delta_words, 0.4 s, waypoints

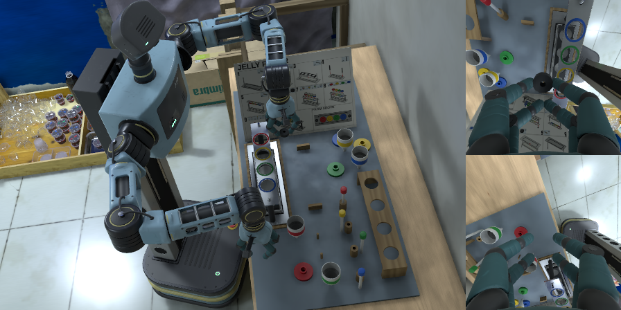R -115 1356 723, 0 100 -1, -96 0 27, 27, tips 18 -22 131, 19 22 131, -19 22 131, -19 -22 131. L -27 1325 1122, 0 100 1, -99 0 -16, 23, tips 19 18 131, 19 -20 131, -19 -6 127, -19 8 127. Base. Camera 1601, -11 79 61, 99 14 0

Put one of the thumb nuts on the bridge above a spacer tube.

R right 0 close 1t500499500i500500500m500500500r500500500 L left 58 down 31 near 159 tipnear 1 cw 20 close 16t500491497i500516495m500503499r500497499 B500500500
